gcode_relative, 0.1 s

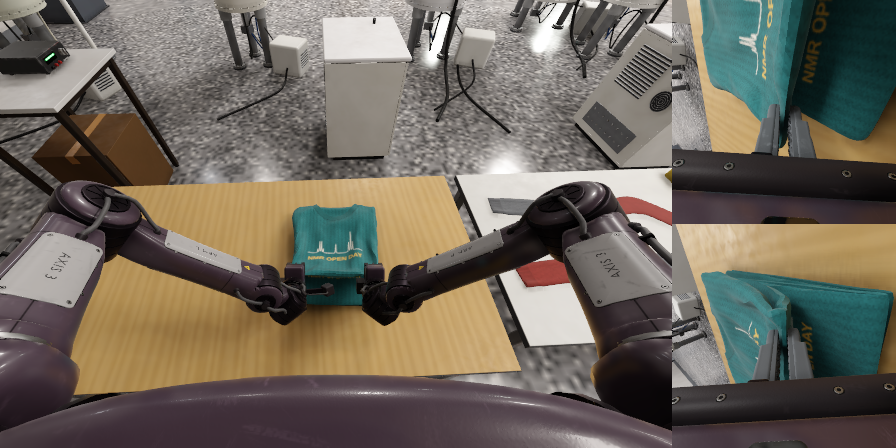R 461 -98 110, 68 0 -73, -73 0 -68, 8. L 462 104 110, 68 0 -73, -73 0 -68, 8. Base. Head 0 54. Camera 130 0 832, 58 0 -82, 0 -100 0

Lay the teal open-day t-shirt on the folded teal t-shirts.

T1 G91 G1 X-7.4 Y-0.3 Z-5.7 A0.0 B0.0 C0.0 S7.3
T2 G91 G1 X-7.5 Y-0.1 Z-5.5 A0.0 B0.0 C0.0 S7.6
